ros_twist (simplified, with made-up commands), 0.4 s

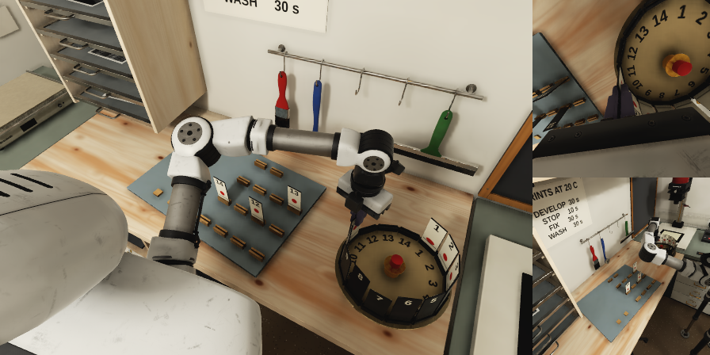R 617 -289 176, 0 0 -100, -49 -87 0, 2. Base. Camera 119 -261 844, 63 25 -74, 31 -95 -5

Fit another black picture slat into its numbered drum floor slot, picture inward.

twist: {linear: {x: 0.000, y: 0.002, z: -0.003}, angular: {x: 0.00, y: 0.00, z: 0.00}}
gripper: {position: 0.026}
cmd_vel: {linear: {x: 0.000, y: 0.000}, angular: {z: 0.000}}
